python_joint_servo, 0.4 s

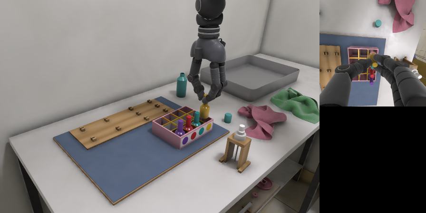R joints 120 22 -122 110 -64 23 -28, 691 -65 136, -7 -2 -100, -92 -38 7, 2, tips 0 -12 177, 15 10 178, -15 13 179. Torso joints 576. Camera 65 333 486, 82 -32 -48, -35 -93 3
arm.servo_j([2.088, 0.386, -2.128, 1.924, -1.119, 0.396, -0.487])
arm.gripper.move(0.002)
arm.move_thumb(0.000, -0.012, 0.177)
arm.move_index(0.015, 0.010, 0.178)
arm.move_middle(-0.015, 0.013, 0.179)
torso.move(0.576)

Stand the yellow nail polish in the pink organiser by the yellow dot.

arm.servo_j([2.082, 0.394, -2.128, 1.925, -1.112, 0.393, -0.491])
arm.gripper.move(0.000)
arm.move_thumb(0.000, -0.008, 0.175)
arm.move_index(0.015, 0.008, 0.177)
arm.move_middle(-0.015, 0.007, 0.177)
